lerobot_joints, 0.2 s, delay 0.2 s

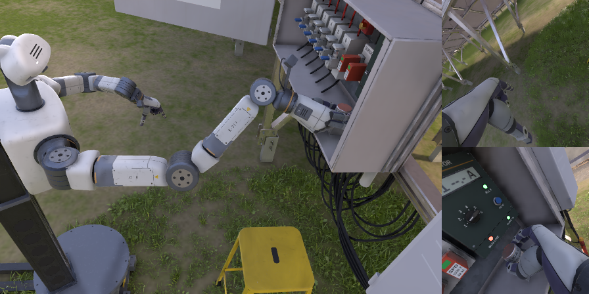R joints 88 34 -17 56 -11 -71 106, 733 -602 1335, 95 -19 -26, -20 -98 0, 34, tips 15 22 124, 24 71 125, 7 71 125, -10 40 60, -21 40 54. L joints 59 42 -60 126 39 -97 67, 499 133 901, 0 0 -100, -100 0 0, 72, tips 15 12 123, 15 -106 124, 6 -44 75, -10 -40 66, -22 -39 59. Torso joints 624. Base. Camera 53 -953 1796, 46 58 -67, 82 -56 8
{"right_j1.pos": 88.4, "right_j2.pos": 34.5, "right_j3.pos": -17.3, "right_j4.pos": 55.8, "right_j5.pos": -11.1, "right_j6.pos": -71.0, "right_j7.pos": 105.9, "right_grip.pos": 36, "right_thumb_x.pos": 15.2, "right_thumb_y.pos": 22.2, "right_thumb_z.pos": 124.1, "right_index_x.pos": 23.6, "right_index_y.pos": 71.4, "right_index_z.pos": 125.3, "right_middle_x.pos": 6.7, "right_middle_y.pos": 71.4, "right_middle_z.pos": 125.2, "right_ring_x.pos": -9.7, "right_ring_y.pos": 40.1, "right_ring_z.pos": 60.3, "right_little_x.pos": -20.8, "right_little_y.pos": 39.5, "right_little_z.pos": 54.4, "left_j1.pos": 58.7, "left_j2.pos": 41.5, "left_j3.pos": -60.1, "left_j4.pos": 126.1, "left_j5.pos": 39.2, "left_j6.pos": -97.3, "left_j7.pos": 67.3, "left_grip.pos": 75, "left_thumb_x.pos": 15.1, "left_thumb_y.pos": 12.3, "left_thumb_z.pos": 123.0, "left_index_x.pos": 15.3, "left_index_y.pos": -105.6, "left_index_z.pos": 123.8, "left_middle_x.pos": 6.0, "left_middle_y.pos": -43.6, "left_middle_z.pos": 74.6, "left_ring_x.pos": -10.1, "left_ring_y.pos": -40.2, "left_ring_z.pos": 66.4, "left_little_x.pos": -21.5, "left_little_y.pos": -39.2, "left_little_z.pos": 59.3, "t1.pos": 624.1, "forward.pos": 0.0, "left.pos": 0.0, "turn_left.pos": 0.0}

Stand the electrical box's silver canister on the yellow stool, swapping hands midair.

{"right_j1.pos": 93.0, "right_j2.pos": 33.1, "right_j3.pos": -18.0, "right_j4.pos": 51.4, "right_j5.pos": -11.9, "right_j6.pos": -70.5, "right_j7.pos": 104.5, "right_grip.pos": 20, "right_thumb_x.pos": 16.3, "right_thumb_y.pos": 38.8, "right_thumb_z.pos": 120.3, "right_index_x.pos": 22.6, "right_index_y.pos": 61.8, "right_index_z.pos": 123.3, "right_middle_x.pos": 6.4, "right_middle_y.pos": 63.8, "right_middle_z.pos": 123.1, "right_ring_x.pos": -9.7, "right_ring_y.pos": 41.1, "right_ring_z.pos": 57.3, "right_little_x.pos": -21.3, "right_little_y.pos": 40.7, "right_little_z.pos": 51.3, "left_j1.pos": 59.4, "left_j2.pos": 42.4, "left_j3.pos": -58.9, "left_j4.pos": 127.6, "left_j5.pos": 41.5, "left_j6.pos": -97.7, "left_j7.pos": 66.1, "left_grip.pos": 48, "left_thumb_x.pos": 15.3, "left_thumb_y.pos": -5.5, "left_thumb_z.pos": 124.3, "left_index_x.pos": 15.4, "left_index_y.pos": -86.4, "left_index_z.pos": 125.2, "left_middle_x.pos": 6.2, "left_middle_y.pos": -43.9, "left_middle_z.pos": 73.8, "left_ring_x.pos": -10.1, "left_ring_y.pos": -40.1, "left_ring_z.pos": 66.6, "left_little_x.pos": -20.5, "left_little_y.pos": -38.6, "left_little_z.pos": 60.0, "t1.pos": 624.1, "forward.pos": -0.1, "left.pos": 0.0, "turn_left.pos": 0.0}
